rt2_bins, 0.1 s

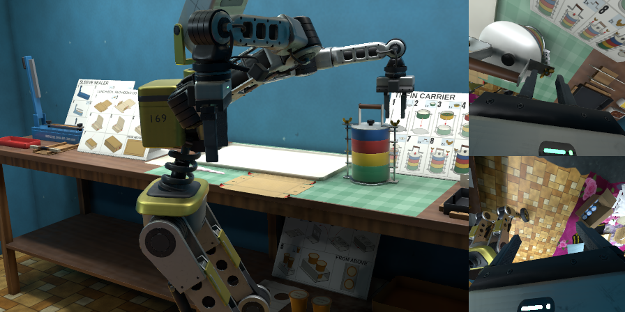R 160 -554 1116, 0 0 -100, 0 -100 0, 110. L 587 342 1007, 0 0 -100, 96 -28 0, 37. Base. Camera 332 -1577 1349, -13 96 -23, 99 13 -5

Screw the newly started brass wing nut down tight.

0 128 128 128 128 128 128 0 128 128 128 128 128 174 170 128 128 128
